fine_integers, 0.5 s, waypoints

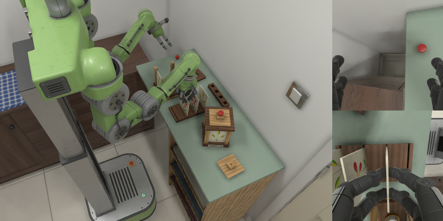R 480 4 117, -6 -1 -100, -100 -1 6, 0, tips 18 -6 145, 18 6 146, -18 6 145, -18 -6 145. L 546 467 162, 48 31 -82, 5 -95 -32, 126, tips 18 74 147, 18 -74 147, -18 -74 147, -18 74 147. Base. Camera 45 -779 1188, 23 56 -80, 92 -39 -1
47968,375,11686,22017,-21748,-592,0,1842,-578,14535,1842,577,14604,-1842,577,14529,-1842,-589,14525,54597,46693,16235,-27192,486,-7081,12610,1842,7399,14658,1842,-7407,14654,-1842,-7407,14654,-1842,7406,14654,0,0,0

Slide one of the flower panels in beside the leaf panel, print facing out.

48077,2395,20851,26635,-16083,-341,0,1842,2886,11810,1842,-4368,9873,-1842,-4032,10191,-1842,4089,10144,54588,46704,16240,-27204,485,-7075,12610,1842,7401,14657,1842,-7409,14653,-1842,-7409,14653,-1842,7409,14653,6,10,1
